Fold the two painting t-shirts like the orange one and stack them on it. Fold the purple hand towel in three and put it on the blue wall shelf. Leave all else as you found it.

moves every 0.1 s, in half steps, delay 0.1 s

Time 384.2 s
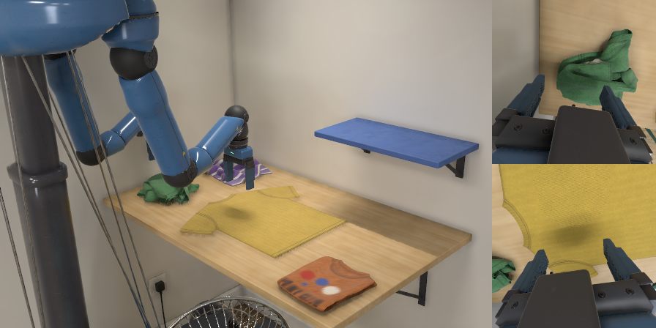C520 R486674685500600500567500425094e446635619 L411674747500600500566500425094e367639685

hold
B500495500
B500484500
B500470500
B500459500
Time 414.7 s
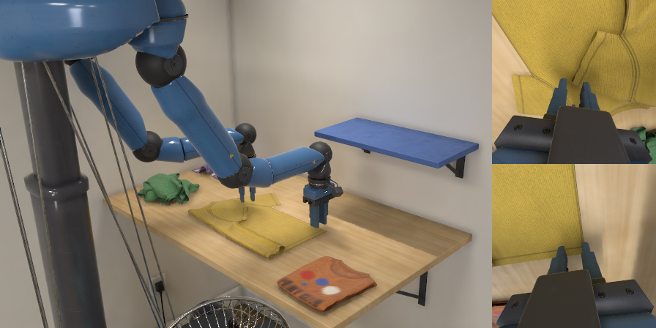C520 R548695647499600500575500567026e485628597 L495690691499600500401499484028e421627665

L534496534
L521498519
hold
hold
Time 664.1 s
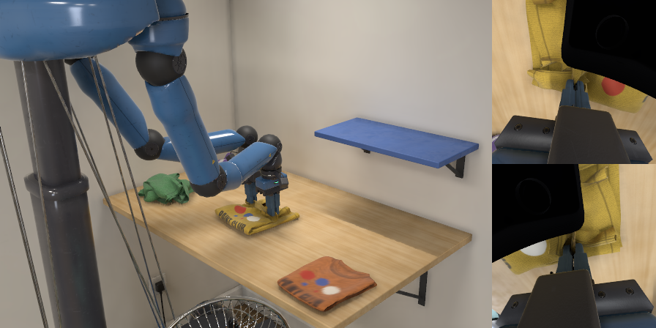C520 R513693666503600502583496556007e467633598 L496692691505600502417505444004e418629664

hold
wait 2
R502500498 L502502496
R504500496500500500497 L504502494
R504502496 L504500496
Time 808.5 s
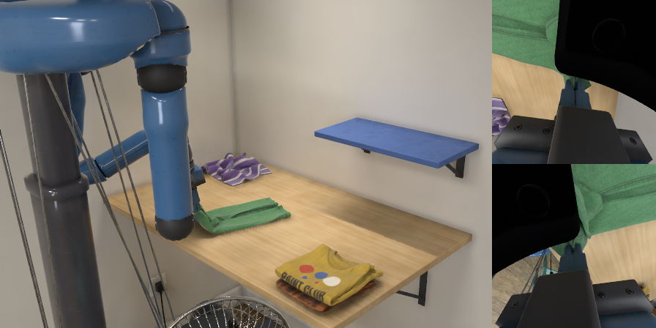C520 R456675646520597510587477543003e448647566 L443675673521597510413523457006e361646644

R555482523500502496500 L555482525
R557486525 L557486525
R558490528 L558488528
R558492528500500500500 L560492528
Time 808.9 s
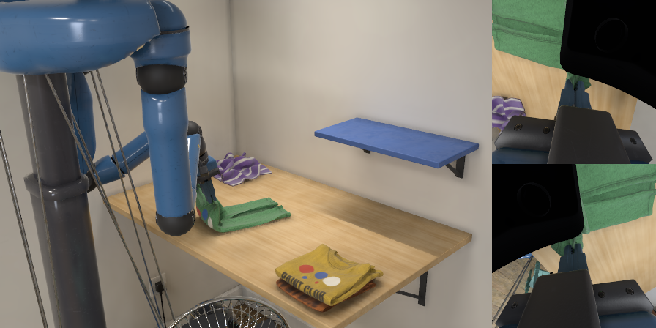C520 R468671651522597510587475542003e449647574 L455671679523597510413525458006e375647648

R559494526500500502500 L560496528500500502500
R559500526500500504500 L559502526500502504500
R557508525498502504500 L557508525498502506500
R555516525498502506500 L555514525498500506500
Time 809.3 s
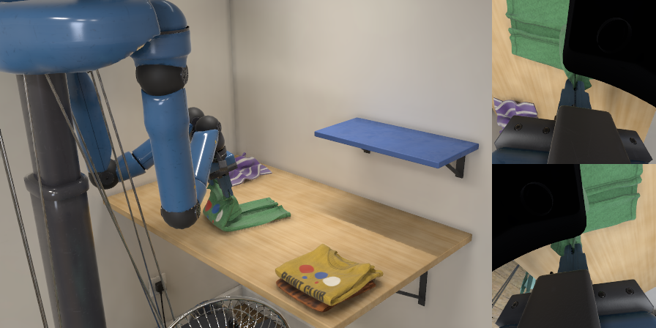C520 R480671657520597510588477542003e451647580 L467671684521597510412523458006e386647653

R555520525498500506500 L555518525498500506500
R551522523498500506500 L551522523498502506500
R549524521496502506500 L549524523498502508500
R545526519498502506500 L547526521496500508500
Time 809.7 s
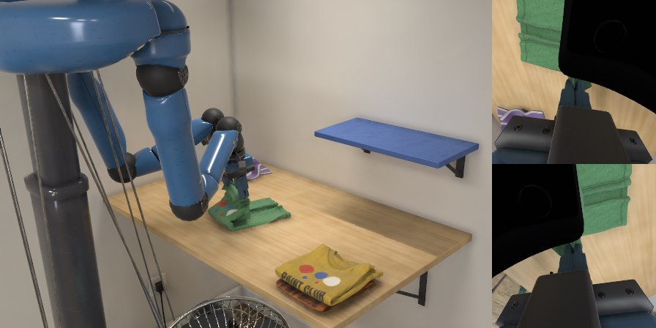C520 R491675662515599507589483542003e456645588 L479675690516599507411517458006e399644658

R541526519498500506500 L543526519496500506500
R539528518498500508500 L539528518498500506500
R535530516498502508500 L535530516498500506500
R531530514498502506500 L531530514498500506500
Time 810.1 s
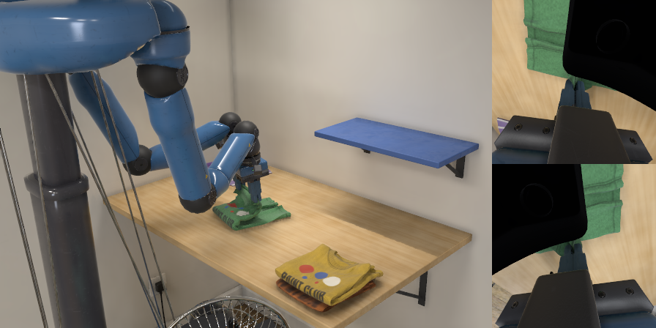C520 R501681667510599505590489542003e461643594 L488681694510599504410511458006e410640662

R527528512498500504500 L527528512498502504500
R523526509498500502500 L523526509500502502500
R517526509500500502500 L517526509500500502500
R514524507500500502500 L514524507
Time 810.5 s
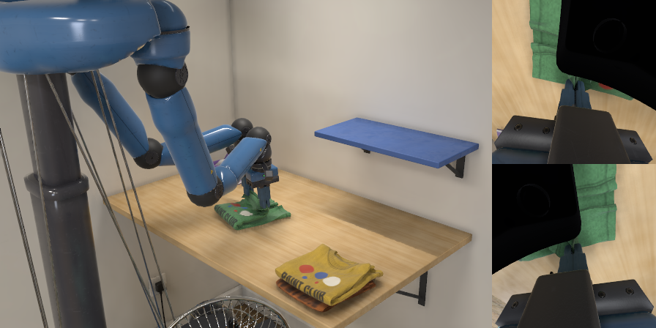C520 R508689670506600502591494541003e466640599 L495689697506600502409506459006e418636666

R512520505 L512522505500500502500
R508512502 L508512502
hold
R500500498
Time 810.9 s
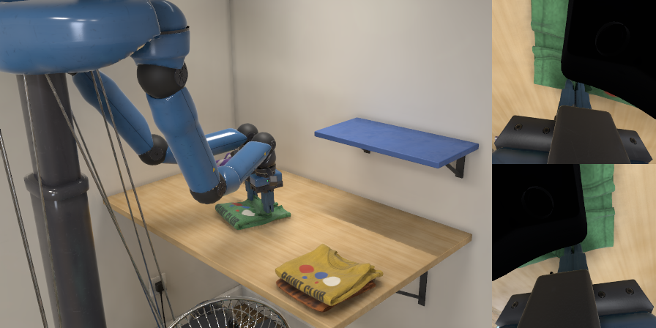C520 R510693671505600502591494542003e467639600 L497693698504600502409505459006e421634667

R498500498 L498500500
hold
hold
R502500500500500500510 L502500502
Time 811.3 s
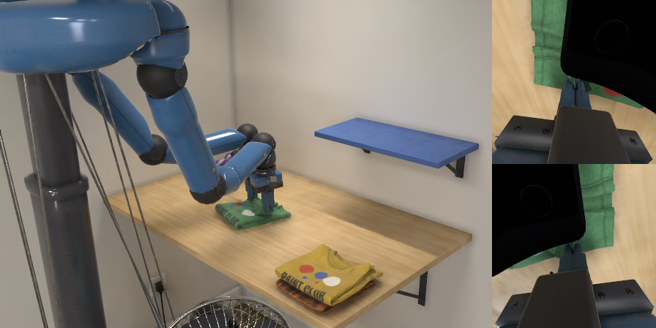C520 R510693671505600502591494542003e467639600 L497693698505600502409505459006e420634667

R504500502500500500509 L504500502500500500506
R506500502 L506500502
R506500502500500500510 L506500502500500500513
R506500502 L506500502
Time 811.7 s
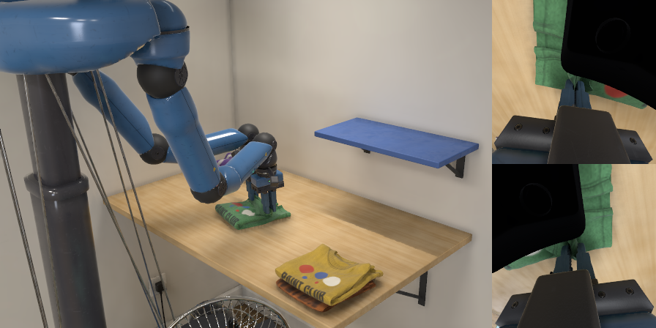C520 R511693671505600502591494541012e467639601 L498693699504600502409505459013e421634667

R506500504500500500512 L506500502500500500511
R506500504 L506500502
R504498502 L506498502
R506494502 L506492502
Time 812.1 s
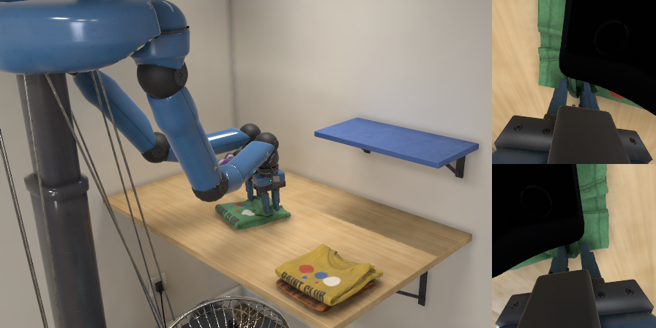C520 R512693672505600502591494541024e468639602 L500693699504600502409505459024e423633668

R510488505 L508488504
R514486505 L514488507500500498500
R518488507 L520490507
R523492511500500498500 L525492510500500498500
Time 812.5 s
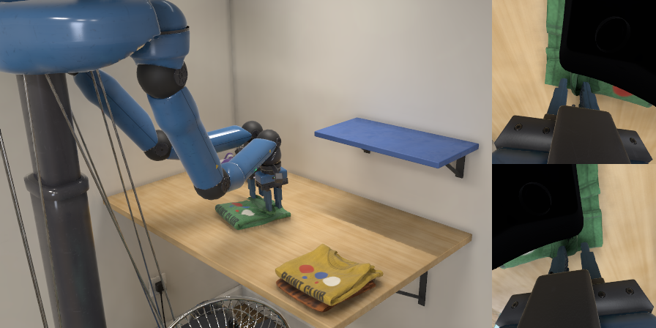C520 R514691673505600502591494542024e469638603 L502691701505600502409506459024e424631669

R529496514502500496500 L529494512502500496500
R533496514502500494500 L533496516502500494500
R535496514502500494503 L533496516502500496503
R537494516502500496500 L535494516502500496500
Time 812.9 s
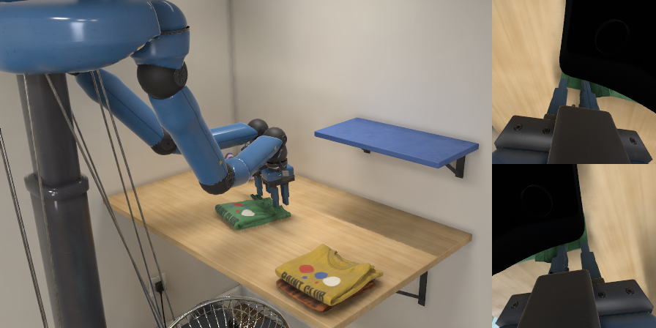C520 R522690676508600504591491541024e473635607 L509690704508600503409508459024e431626671

R535492516502500496507 L535492516502500494508
R525490512502500496500 L525488512
R512486505500500496505 L514484505500500498513
R504478502500500498500 L506480502500500498500
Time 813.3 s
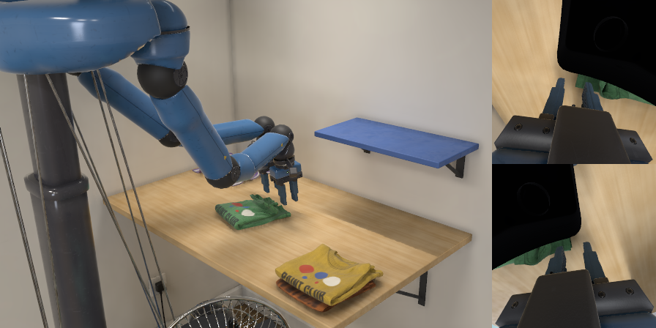C520 R528688679511599505590488541036e476632610 L515688707510599504410511459037e435622673

R500474502500500500504 L500474500502500498503
R500474500 L498474500
R500476500 L500478500
R502486500 L502486500
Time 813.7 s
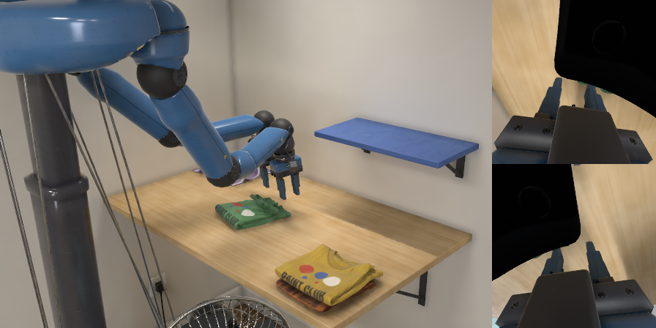C520 R528682679511599505590488541040e477632610 L515682707511599505410512459040e435622673

hold
L500500500
hold
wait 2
R492500496500500500497 L492498496498500500497
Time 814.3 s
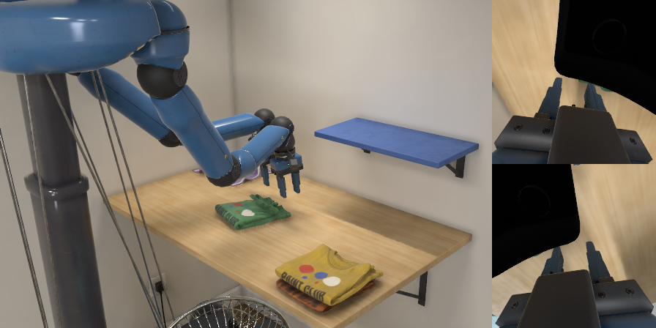C520 R528682679511599505590488541040e477632610 L515682707511599505410512459040e435622673

R484498493500500500494 L484498493498500500495
R481498491 L481498491500500502500
R477498489500500502496 L477498489500500502495
R473500486 L473500486
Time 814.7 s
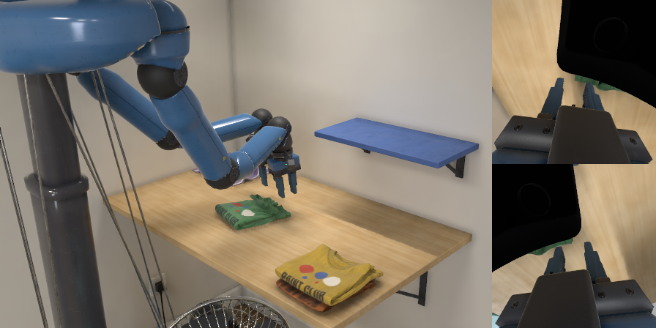C520 R525681677511599505590488541030e474634608 L512681705510599504410511459031e431626672

R473500488500500502495 L473500486500500502495
R469500486 L471500486
R467498484498500502495 L467500486498500502495
R465500484 L465498484
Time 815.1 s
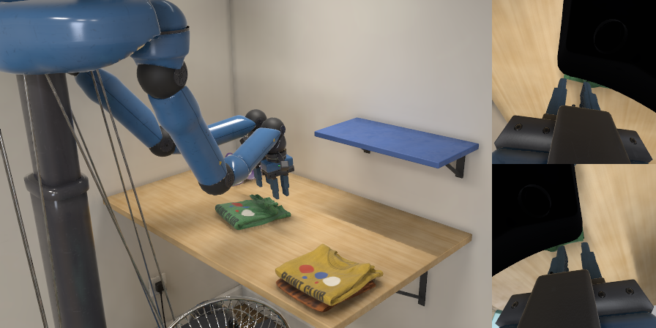C520 R519681675510599505590489541025e472636605 L507682703510599504409511459026e427629670

R465500484498500502495 L465498484500500502495
R463502482498500504500 L463502482500500504500
R461502484500500504495 L461504482498500504495
R459508481500500504500 L461506482498500504500
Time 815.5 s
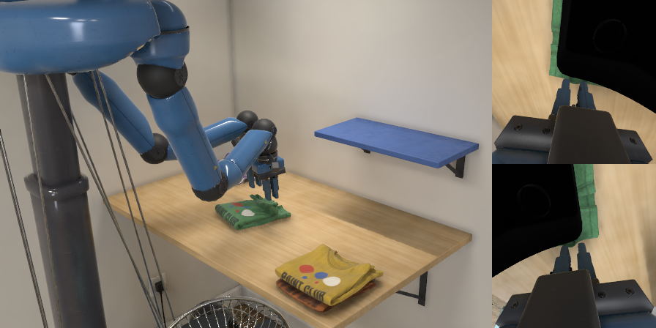C520 R510682671508600503591492541011e466640600 L498682698508600503409508459011e419635666

R461510482 L461510482498500504497
R467512486498500502500 L467514484
R475514488498500504500 L475516488500500504500
R484518493498500504500 L484518493498500504500
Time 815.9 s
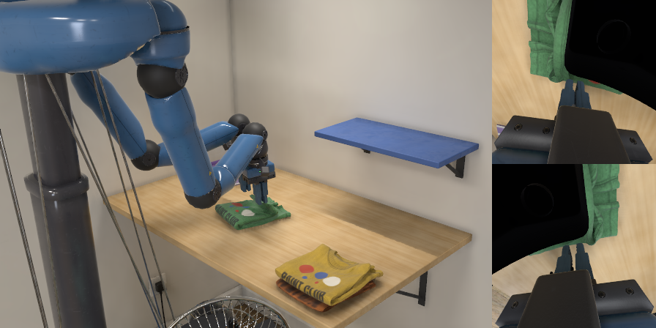C520 R503684667506600502591494542010e463642596 L490684695506600502409506458006e413638664

R490522495498500504503 L490522495498500504500
R494526496498500504500 L492524498
R496526498 L494526498500500504500
R496522498500500502500 L496524498
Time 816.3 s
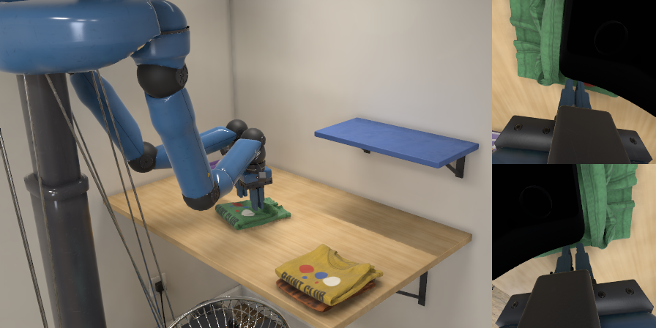C520 R501689666503600501591497542012e462642595 L488689694503600501409503458006e412639663

R498520500500500504500 L500518500498500502509
R504512502 L504510502498500502500
R508502502498500504510 L508502504498500502518
R508498502 L508500502
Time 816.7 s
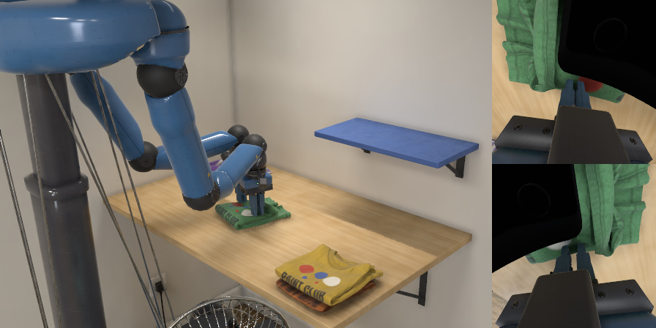C520 R501693666501600500591499542020e463642596 L488693694501600500409501458006e414638664

R508500504500500500508 L508500502500500502519
R510500505 L510500505
R510498505500500500509 L510498505500500500509
R508500504 L508500502
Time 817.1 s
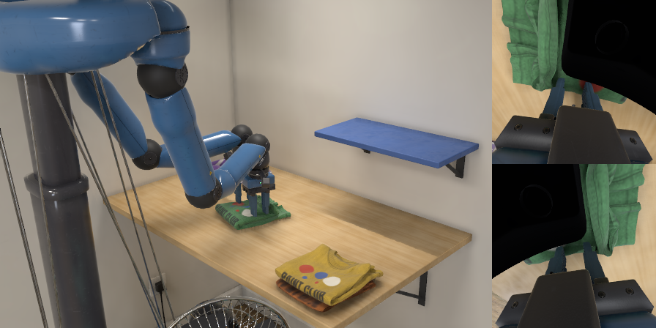C520 R503693667500600500591500542038e465641598 L490693695500600500409500458038e416637665

R508502502500500500509 L508500504500500500508
R508502502 L510502505
R508502504500500500508 L510502505500500500509
R510502505 L508502502
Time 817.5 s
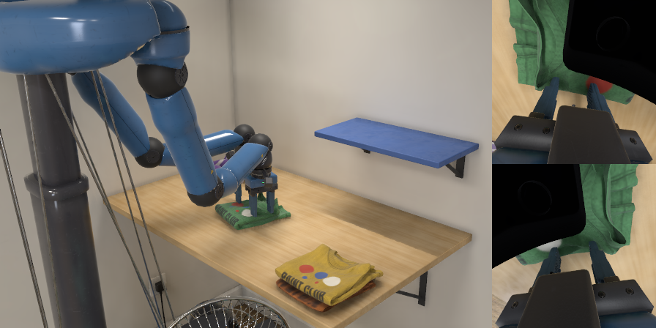C520 R505693668500600500591500542056e466640599 L492693696500600499409499458056e419635666

R510502505500500500509 L508504502500500500509
R510502505 L508504502
R508502502500500500508 L510502505500500498508
R508504502 L510502505
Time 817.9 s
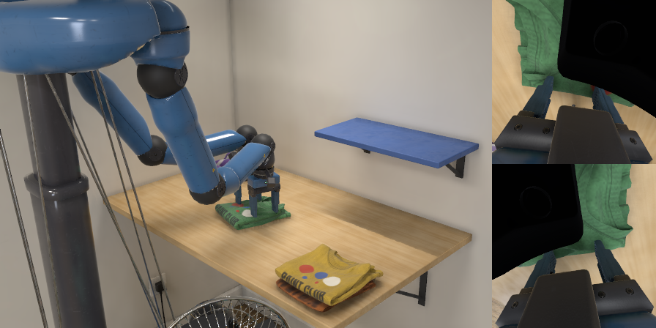C520 R506694669500600500591500542067e467640600 L494694696500600499409499458067e420635667

R508504504500500500509 L508502504500500500509
R510502505 L508502504
R510502505500500500509 L508502504500500500508
R508502504 L510502503
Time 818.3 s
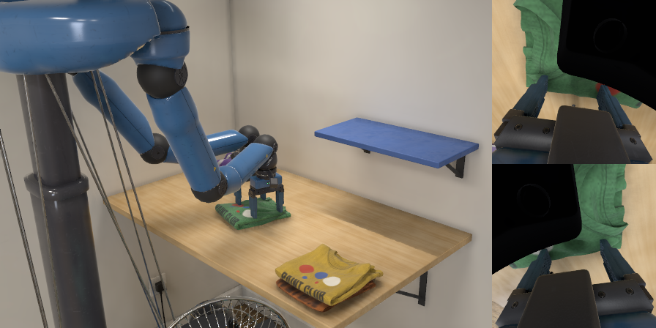C520 R508695670500600499591501542084e468639601 L496695697500600499409500458084e422633667

R506502502 L508504502
R504502500
R502498500 L502498500
R504488502 L504488502
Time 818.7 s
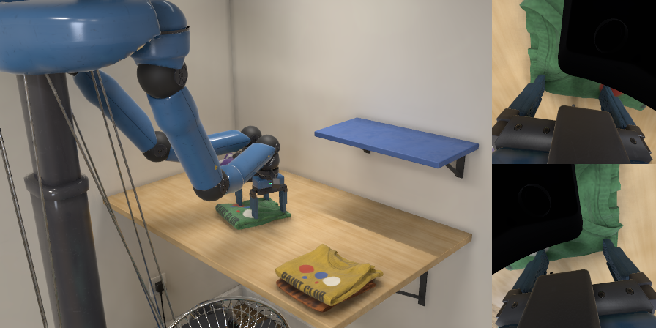C520 R510695670500600499591501542093e469638602 L497695698500600499409500458092e423632668

R508476502500500500490 L508476504502500500490
R512470505500500500490 L512470505500500500490
R514468507500500502478 L514468505498500502478
R516470507 L516470507
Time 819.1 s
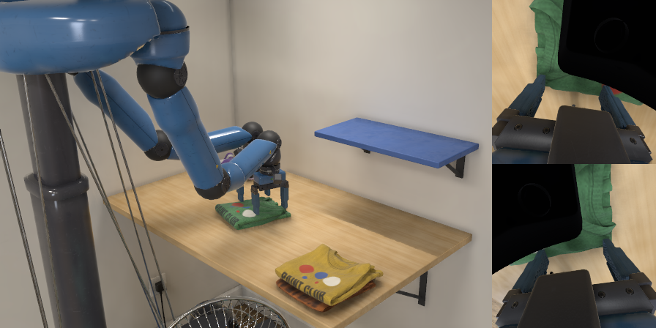C520 R512690671499600500591501542093e471637604 L499690699500600499409500458086e426630669

R514476507 L514476507500500502500
R508486504 L508486504
hold
hold
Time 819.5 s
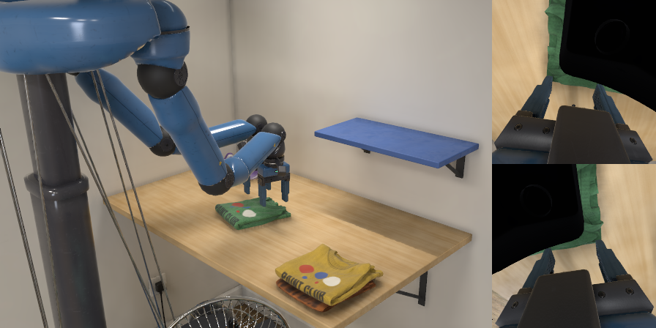C520 R514686673499600499591501542071e472636606 L502686700499600499409498458070e429628670

hold
hold
hold
R502508500498500502497 L502510500500500502497
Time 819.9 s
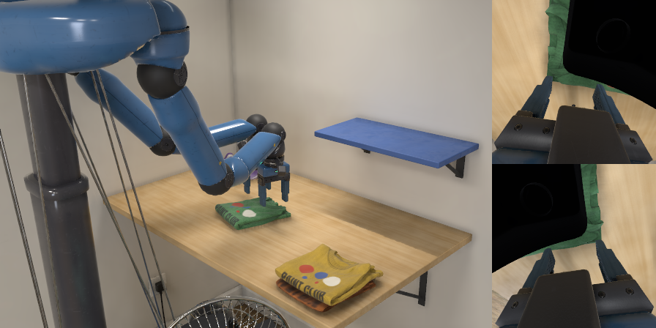C520 R514686672499600499591501542071e472636606 L502686700499600499409498458070e428628670

R504520502498500504500 L504520500498500504500
R506528502498500506500 L506528502498500506500
R506532502498500506496 L504532502498500506500
R504534500 L502534500498500504497
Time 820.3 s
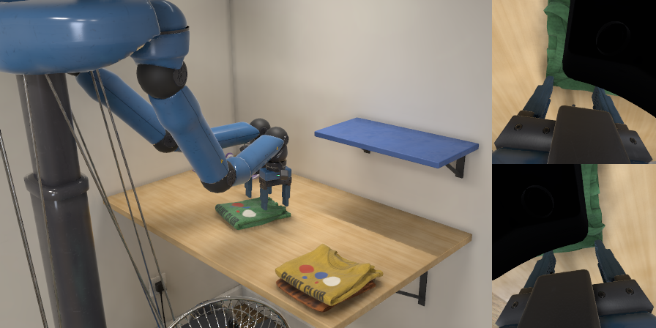C520 R515692673495600497591506542064e474634608 L503692701494600497409494459067e432625672

R500534500500500502500 L500534500
R498530500 L500528500
R500522500500500500490 L498522500500500500492
R500512498500500502490 L498514500
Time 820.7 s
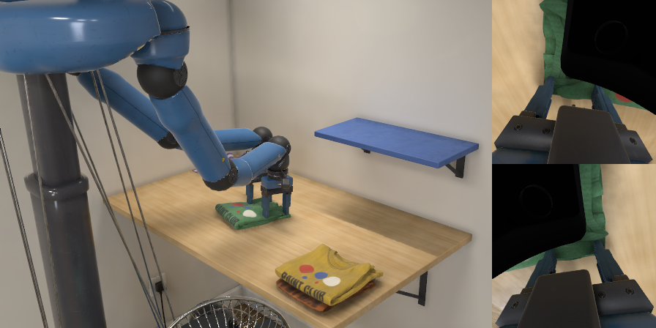C520 R515698673494600497591507542055e475633608 L503698701494600497409493459056e434623673

R498508498500500502496 L498508498500500502494
R496506498 L496508498
R496506498498500504492 L496508498498500504492
R496506498 L494508498
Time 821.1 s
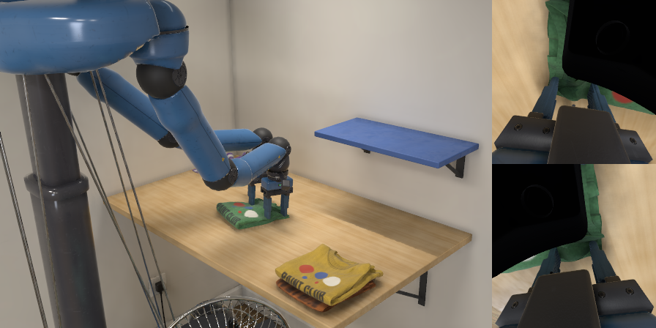C520 R515698673493600497591507542044e475633608 L503698700493600497409493459044e434623673

R496506498498500504493 L494508498498500504494
L492508498
R496506496498500502493 L494508498498500504492
R494506496498500504500 L494508498
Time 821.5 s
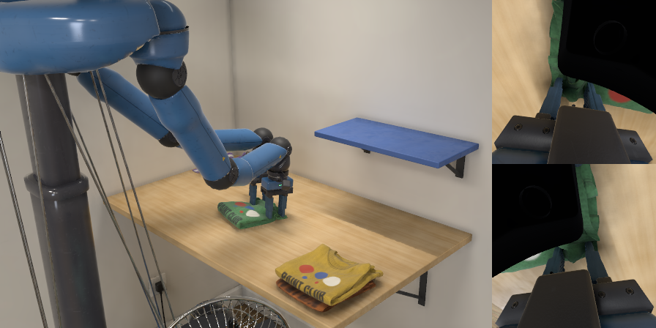C520 R515698673491600497590509542031e475633609 L502698700492600495409491459031e435622673

R496506498498500504493 L494508500500500504493
R496506498496500504500 L494508500500500504500
R496506498496500504492 L494508498498500504491
R496506498 L494508498498500504500
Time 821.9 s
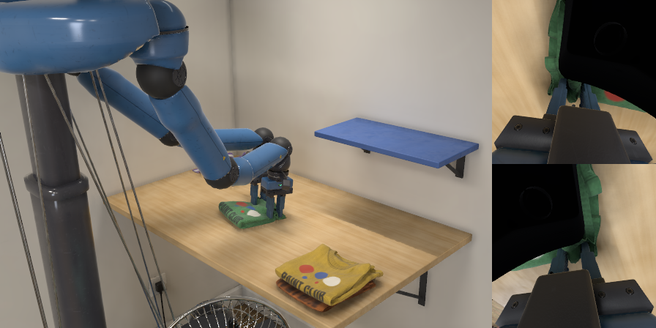C520 R514698672489599495590512541019e476632610 L502698700490599495410489459019e436621673

R496506498498500502491 L494510500500500504492
L494510500500500504500
R498508498498500502500
R498508498500500502493 L496510500498500502493
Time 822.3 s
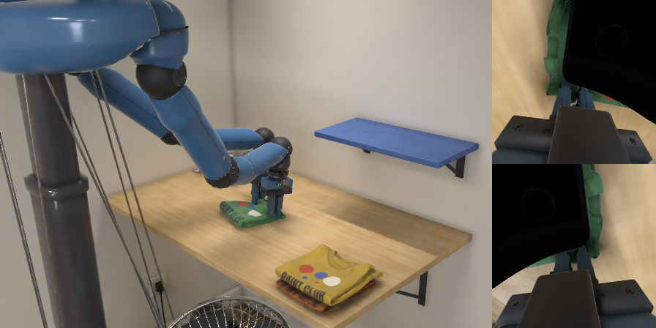C520 R513698672488599494590513541014e476632610 L501698700488599494410487459015e437620674

hold
R498508498498500500494 L496510500500500502494
R498508498498500500494 L496510500500500502494
R498508498498500502494 L496510500500500500494
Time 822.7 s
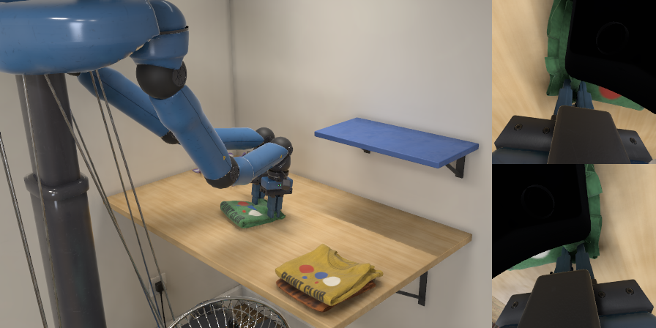C520 R513698672488599495590513541012e476632610 L501698700488599494410486459011e437620674

L496510500500500500494
L496510500500500502495
hold
hold
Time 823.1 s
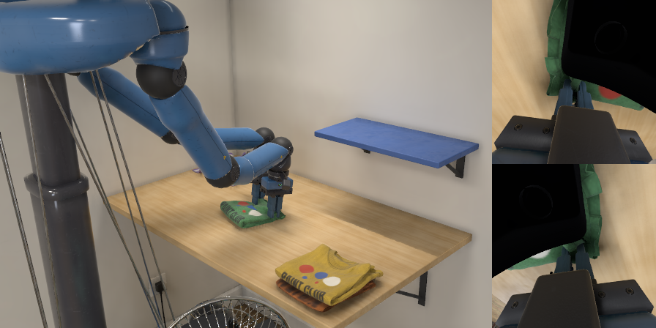C520 R513698672487599495590514541011e476632610 L501698700487599494410486459011e437620674

hold
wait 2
R502504498505500488510 L500508500507500488510
R504500500510500475515 L502504502511500477515
R506496500512500471500 L504496502512500473500
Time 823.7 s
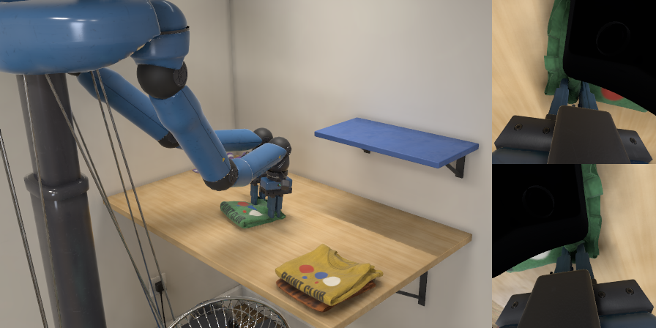C520 R514698672496600498591504542011e473635606 L502698700496600498409495458026e431626671

R508494502512500475524 L506496504512500475509
R510496505507500484500 L508496504509500483500
R510500505502500492507 L510498505504500492505
R510500505500500500500 L510502505500500500500
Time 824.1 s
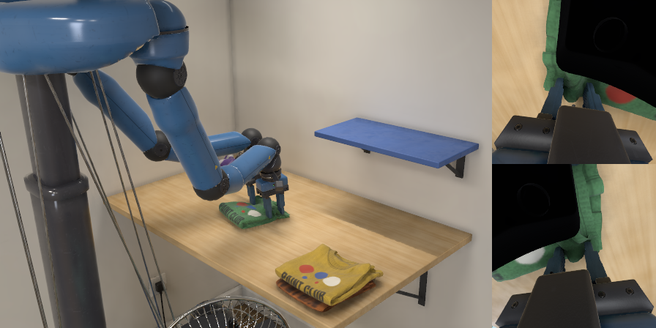C520 R516697673509600504590490542040e469638602 L503697701509600504410510459040e424632668

R506502502498500506500 L506502502498500508500
R504504500493500514500 L502506500493500516500
R500508500489500521500 L502508500491500521500
R500508500488500525500 L502508502489500523500
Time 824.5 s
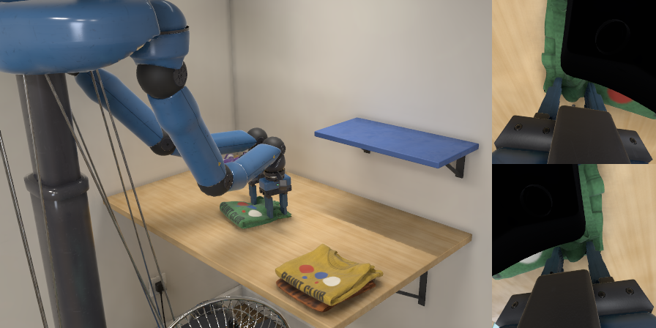C520 R516698673501600500591499542040e472636605 L504698701501600500409501458040e429628670

R500508500491500523500 L502508500489500523500
R500506500493500516500 L500506500493500516500
R500506500495500510491 L496508498498500508492
R496506498498500506500 L492508498498500506500
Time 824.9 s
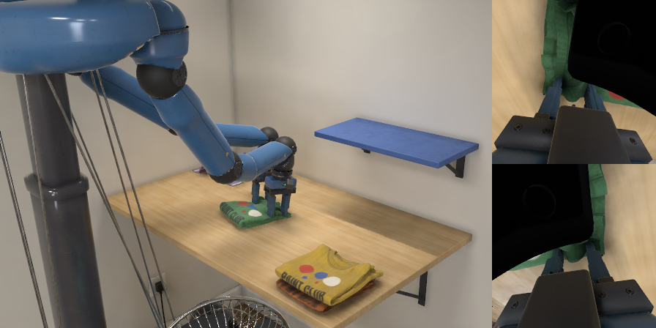C520 R516698674486599494590515541040e479629613 L504698701487599494410485459040e443613676

R492508496498500504490 L490510497498500506490
R490508495496500504500 L486510495498500506500
R488508493496500506490 L482510493496500508490
R486508493498500506500 L482510493496500508490
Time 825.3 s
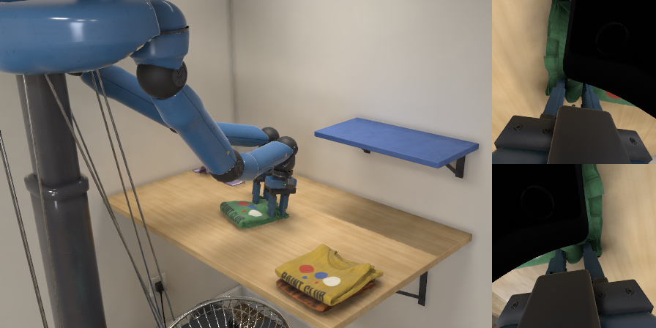C520 R515698673484598493590518541024e479629613 L503698701484599493410483459027e443612676

R486506493498500506492 L482510493498500506490
R486506493 L482510493498500506500
R488506493496500504493 L482508493498500506491
R488506493 L484508493
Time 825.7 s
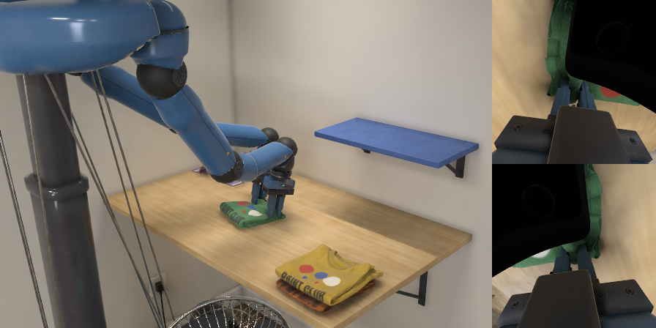C520 R513698672480598491589522540013e479630612 L500698699481598490411479459012e442613676

R488506493 L486508495
hold
L492508498500500502500
R498506498500500502506 L494508498500500502507
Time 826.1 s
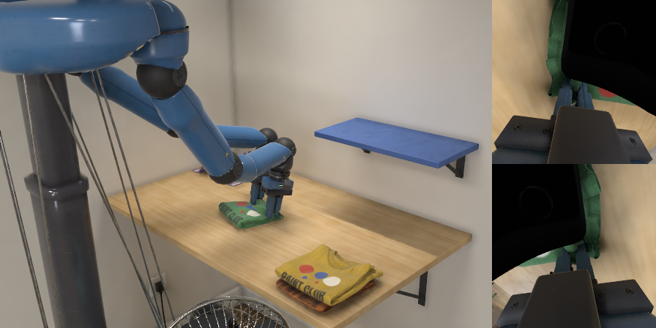C520 R511698671480598491589522540013e478630612 L499698699480598490411478459012e441615676

R498506498500500500490 L494508500500500502490
hold
R498506498498498500500
L494508500500500502495
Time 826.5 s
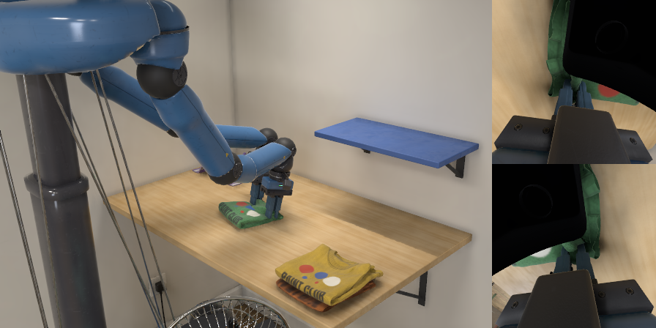C520 R511698671480598491589522540013e478631611 L499698699480597490411478459011e441615676

R498506498498500500495 L496508500
hold
R498506498500500500500
hold
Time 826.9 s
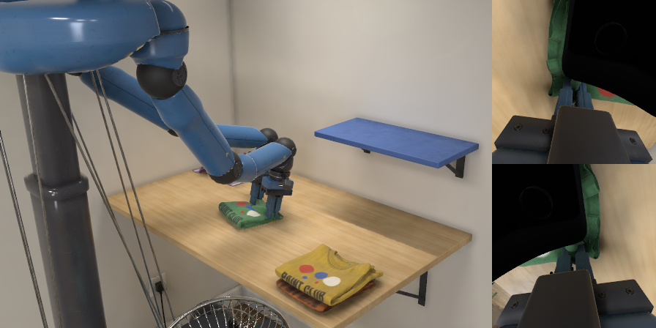C520 R511698671480597491589522540011e478630612 L499698699479597490412477459011e442614676

hold
hold
hold
R502506500498500500510 L500508502500500500510
R506506500498500500517 L504508502500500500517
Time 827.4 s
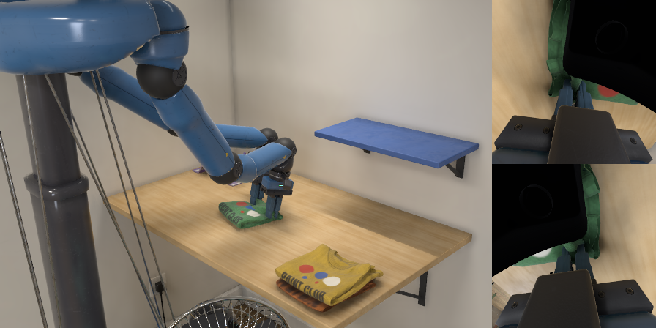C520 R512698671479597491589523540021e479630612 L499698699480597490412477459011e442614676

R510506503500500496500 L506508504502500496500
R512508505502500492510 L510508507504500492527
R512508505505500490500 L512508507504500492500
R510508503502500492511 L510508507504500492523
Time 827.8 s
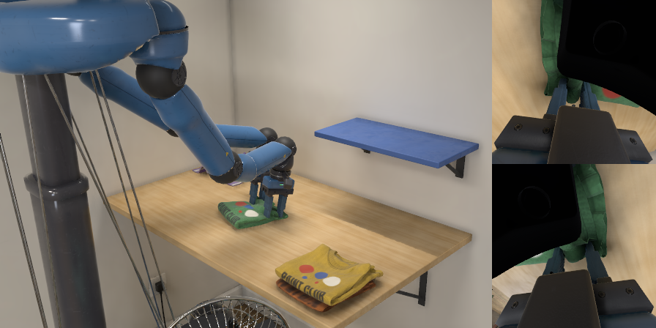C520 R514698672484598493590518541037e478631611 L501698700484598492411482459037e441615676

R512506505502500492500 L510510505504500492500
R512506505502500492510 L510510505502500494511
R512506505502500494500 L512508507502500494500
R512506505502500494511 L510510507502500494510
